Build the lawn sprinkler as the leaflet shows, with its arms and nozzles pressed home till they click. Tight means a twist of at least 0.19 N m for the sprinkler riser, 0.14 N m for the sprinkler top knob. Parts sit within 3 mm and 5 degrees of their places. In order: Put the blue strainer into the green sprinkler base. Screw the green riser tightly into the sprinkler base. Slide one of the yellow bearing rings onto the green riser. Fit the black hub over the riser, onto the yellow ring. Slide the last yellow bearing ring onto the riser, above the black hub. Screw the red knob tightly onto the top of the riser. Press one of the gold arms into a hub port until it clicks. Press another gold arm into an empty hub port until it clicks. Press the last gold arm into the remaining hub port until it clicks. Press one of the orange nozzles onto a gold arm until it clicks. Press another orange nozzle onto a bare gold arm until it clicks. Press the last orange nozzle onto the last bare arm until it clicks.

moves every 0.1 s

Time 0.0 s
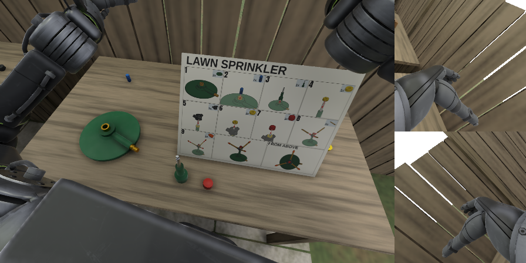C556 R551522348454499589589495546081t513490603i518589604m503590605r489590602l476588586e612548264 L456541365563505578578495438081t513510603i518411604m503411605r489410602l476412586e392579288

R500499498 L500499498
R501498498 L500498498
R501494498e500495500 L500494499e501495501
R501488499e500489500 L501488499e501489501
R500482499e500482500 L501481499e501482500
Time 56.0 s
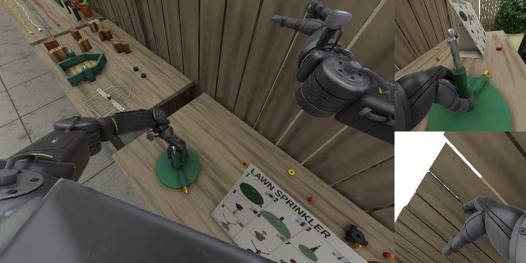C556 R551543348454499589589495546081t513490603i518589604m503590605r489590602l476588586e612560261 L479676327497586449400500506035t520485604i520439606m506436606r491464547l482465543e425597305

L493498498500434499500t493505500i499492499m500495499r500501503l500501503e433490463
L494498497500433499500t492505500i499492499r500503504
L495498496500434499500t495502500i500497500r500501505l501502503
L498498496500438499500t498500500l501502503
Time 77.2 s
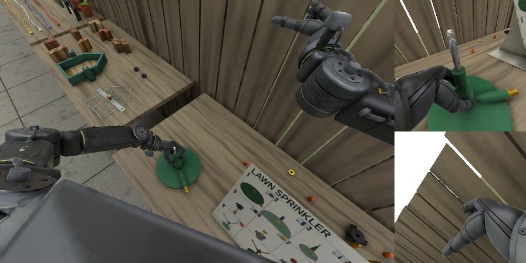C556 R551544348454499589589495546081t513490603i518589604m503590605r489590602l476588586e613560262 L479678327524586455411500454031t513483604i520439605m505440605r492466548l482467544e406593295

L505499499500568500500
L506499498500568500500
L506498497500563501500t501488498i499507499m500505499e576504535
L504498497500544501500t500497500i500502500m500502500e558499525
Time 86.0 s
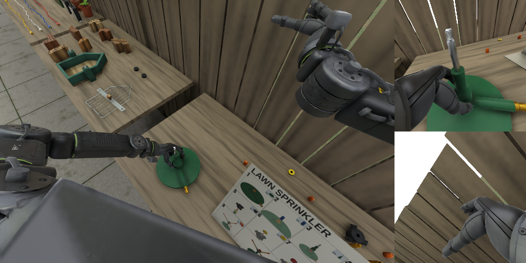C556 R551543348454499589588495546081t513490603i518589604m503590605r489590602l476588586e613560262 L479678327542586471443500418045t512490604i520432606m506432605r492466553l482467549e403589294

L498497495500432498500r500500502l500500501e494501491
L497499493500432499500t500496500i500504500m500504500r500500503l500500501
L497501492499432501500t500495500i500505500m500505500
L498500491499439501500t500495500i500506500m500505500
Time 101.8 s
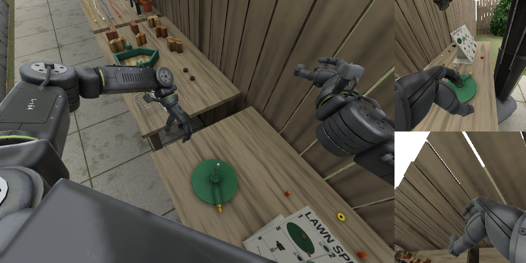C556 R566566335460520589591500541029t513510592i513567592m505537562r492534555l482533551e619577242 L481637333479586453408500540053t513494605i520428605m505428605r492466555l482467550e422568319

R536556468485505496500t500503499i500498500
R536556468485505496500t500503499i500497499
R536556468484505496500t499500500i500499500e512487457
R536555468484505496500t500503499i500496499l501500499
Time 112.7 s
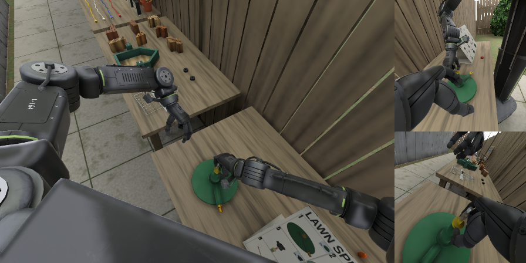C556 R520662310476597494467498594017t514519596i513559600m505537554r491535547l482535543e600597254 L482637333480586453408500540053t513494605i520428605m505428605r492466555l482467550e423568319

Rt499474511i499532508m500499507r500500504l500499502
Rt500475504m500499507r500499507l500499503
Rt500485499l500499503
Rt500493498i500504499
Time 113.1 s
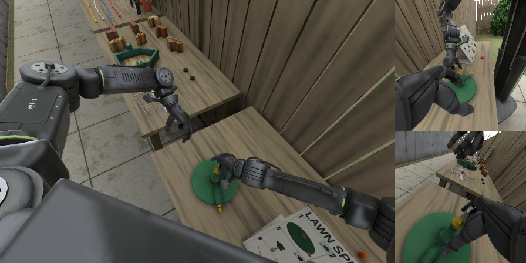C556 R520663310476597494467498594059t512491604i513588604m505536562r491534554l482533547e600597254 L482637333479586453408500540053t513494605i520428605m505428605r492466555l482467550e423568319

Rt500497499r500500502l501498503
Ri500501500l501499502
R501498499
R503487500l500500501
R508475500500502500500t500504501i500498501l500501501e512485503
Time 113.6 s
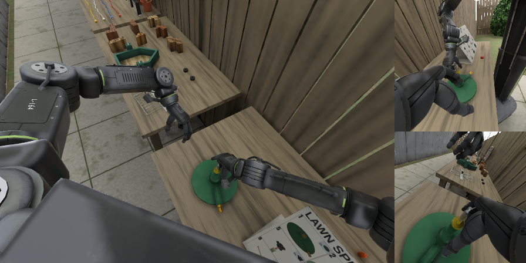C556 R520661310476597494467498594060t513490603i513589604m505536562r492534556l482532549e600596254 L482637333480586453408500540053t513494605i520428605m505428605r492466555l482467550e423568319

R519467498498510501500t500509501i500492501e518484494
R533468494495521501500i500489501e523486483
R551479490488532503500t500506500i500489500e526488473
R565493487481538505500t500505500i500494499e528487468
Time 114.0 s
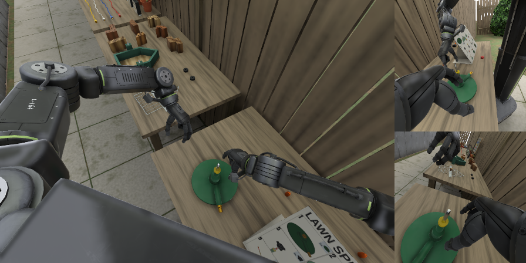C556 R530651309473596494487503599045t513499604i513577606m505536562r492534556l482533550e608591250 L482637333480586453408500540053t513494605i520428605m505428605r492466555l482467550e423568319

R574510487474540507500t500505500e525485471
R576522489469540508500t500507500i500496500e520485477
R576527488468538508500t500502500i500500501e516486482
R575525485470537506500i500501500e513488483
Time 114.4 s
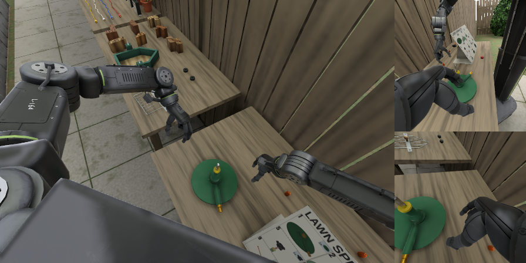C556 R555656305458588478531537588038t513505604i513573605m505536562r492534556l482533550e615586241 L482637333479586453408500540053t513494605i520428605m505428605r492466555l482467550e422568319

R574518477475536503500e514487478
R572513469480536500500e515485472
R569509459485537498500
R565507453489539497500
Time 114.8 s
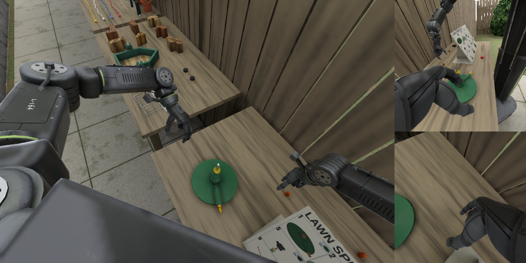C556 R580662295445580477562557554040t513504604i513576605m505536562r492534556l482533550e621581230 L481637333479586453408500540053t513494605i520428605m505428605r492466555l482467550e422568319

R561508448491542497500
R557512444492544497500
R553517442492546498500
R550521440491547498500
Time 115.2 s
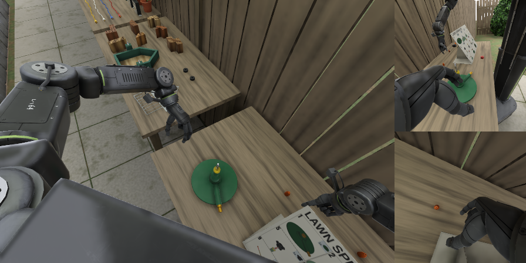C556 R601666278441581499580559509040t513504604i513576605m505536562r492534556l482533550e625575215 L482637333479586453408500540053t513494605i520428605m505428605r492466555l482467550e422568319

R548523439491545497500
R546523439490543495500
R546521440488539493500
R546518440487535491500
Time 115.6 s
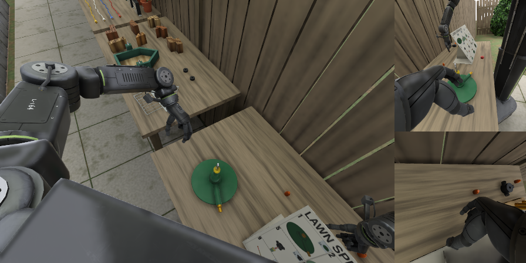C556 R618674258450584519575553460040t513504604i513576605m505536562r492534556l482533550e625571206 L482637333479586453408500540053t513494605i520428605m505428605r492466555l482467550e422568319

R549514442485531487500
R550510444483528483500
R554504448481525479500e500503504
R557499453480523476500
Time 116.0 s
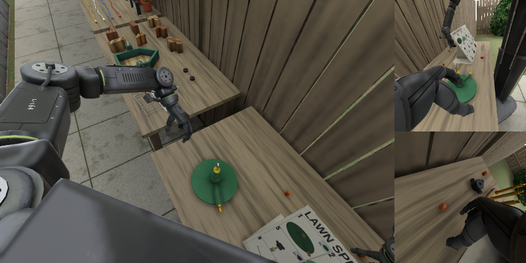C556 R636679238473595516561530427040t513504604i513576605m505536562r492534556l482533550e625570203 L482637333479586453408500540053t513494605i520428605m505428605r492466555l482467550e422568319

R560494458481524474500
R559491460484527475500
R552489455491532481500
R541489450497535487500
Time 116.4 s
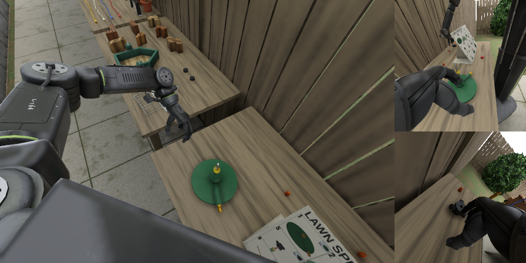C556 R658677222503600501538500407040t513504604i513576605m505536562r492534556l482533550e624573205 L482637333479586453408500540053t513494605i520428605m505428605r492466555l482467550e422568319

R525491454501531494500
R512493464502523498500
R504495478502514500500
R501497487
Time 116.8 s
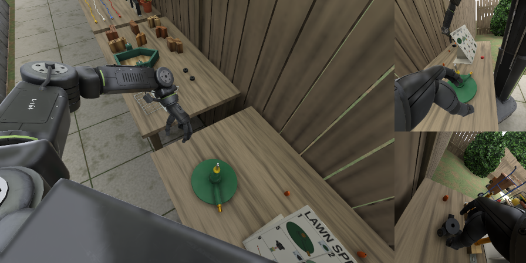C556 R665674209509600501508500400040t513504604i513576605m505536562r492534556l482533550e624571203 L481637333479586453408500540053t513494605i520428605m505428605r492466555l482467550e422568320

R500499495500503500500
R499499498
hold
hold
hold
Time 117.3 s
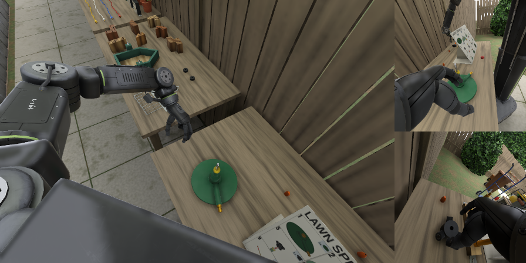C556 R665674208509600501505500400040t513504604i513576605m505536562r492534556l482533550e624571203 L482637333479586453408500540053t513494605i520428605m505428605r492466555l482467550e422568319

hold
R497499500
hold
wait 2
R495507496500499500500
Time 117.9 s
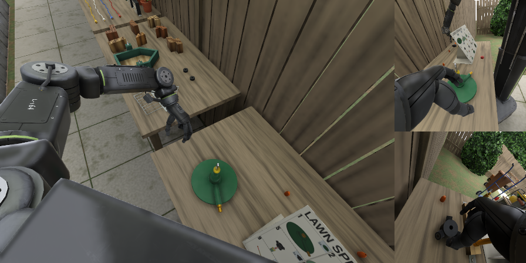C556 R665674208508600501505500400040t513504604i513576605m505536562r492534556l482533550e624571203 L482637333479586453408500540053t513494605i520428605m505428605r492466555l482467550e422568319

R493516493
R493524492
R496526495t500502500i500497500
R498522498t500504500i500494500
